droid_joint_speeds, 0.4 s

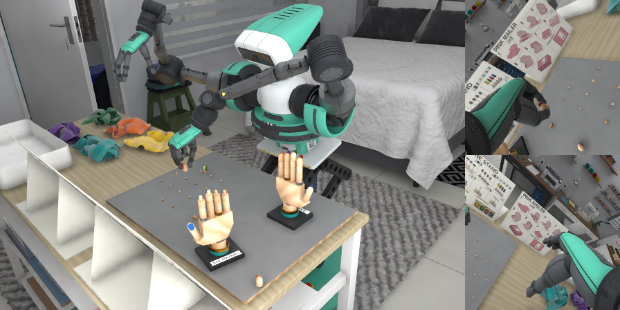R joints 119 63 -50 104 -95 112 -144, 461 -302 1194, 0 -1 -100, 100 0 0, 96, tips 15 -12 123, 21 106 124, 4 106 125, -13 107 122, -28 104 102. L joints 154 22 -129 109 104 -36 48, 514 -21 969, -1 0 -100, -85 53 1, 4, tips 15 -34 125, 16 -60 125, 6 -45 63, -10 -43 56, -22 -42 51. Torso joints 162. Base. Camera 1127 875 1512, -60 -67 -44, -72 69 -6

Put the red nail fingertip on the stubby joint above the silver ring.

[0.00, 0.00, 0.00, -0.01, 0.00, 0.00, 0.00, 0.00, 0.000, 0.000, 0.000, 0.000, 0.000, 0.000, 0.000, 0.000, 0.000, 0.000, 0.000, 0.000, 0.000, 0.000, 0.000, -0.13, 0.17, 0.21, -0.08, -0.36, -0.63, 0.64, 1.00, 0.000, 0.000, 0.000, 0.000, 0.000, 0.000, 0.000, 0.000, 0.000, 0.000, 0.000, 0.000, 0.000, 0.000, 0.000, -0.001, 0.000, 0.000, 0.000]
